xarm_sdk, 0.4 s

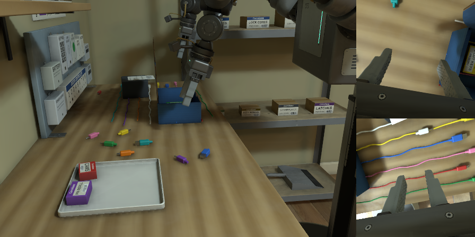R 559 -349 170, 26 4 -97, 12 -99 -1, 31. L 521 138 115, 35 5 -94, 13 -99 0, 73. Base. Camera 489 1053 371, 6 -94 -33, -100 -5 -2
right.set_servo_cartesian([559.2, -348.8, 170.3, -179.5, -15.0, 6.6])
right.set_gripper_position(237)
left.set_servo_cartesian([521.4, 137.8, 114.5, 180.0, -20.5, 7.5])
left.set_gripper_position(568)
base.move(0.0, 0.0, 0.0)

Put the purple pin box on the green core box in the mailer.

right.set_servo_cartesian([559.5, -349.0, 169.7, -179.6, -14.9, 6.6])
left.set_servo_cartesian([577.2, 250.2, 106.2, 180.2, -20.3, 8.2])
